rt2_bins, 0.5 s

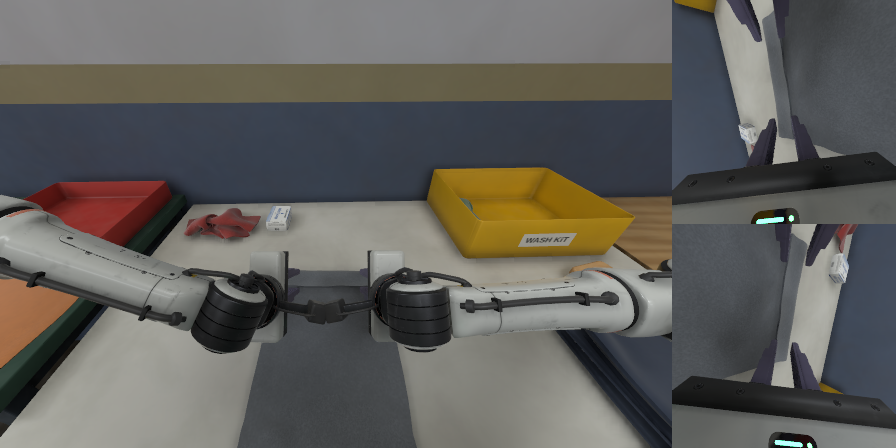R 515 -64 48, 75 9 -65, 66 0 75, 25. L 515 90 47, 75 -9 -65, -66 0 -76, 28. Base. Head 0 35. Camera 158 0 449, 81 0 -58, 0 -100 0

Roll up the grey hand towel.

0 133 128 145 128 189 128 191 132 128 144 129 188 128 189 128 128 128 128 128
